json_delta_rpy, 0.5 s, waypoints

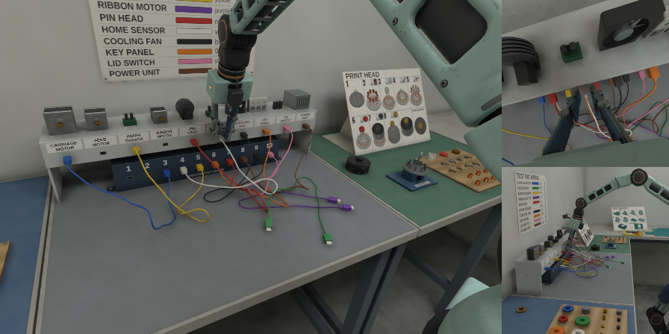R 713 -178 939, 29 -7 -95, -22 -98 1, 25. Base. Camera 87 258 1263, 66 -58 -49, -63 -77 6

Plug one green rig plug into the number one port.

{"arm": {"position": {"x": -20.6, "y": 2.9, "z": 18.9}, "rotation": {"roll": 0.0, "pitch": -0.5, "yaw": 7.3}}, "base": {"forward": 0.1, "left": -0.1, "turn_left": 0.0}}
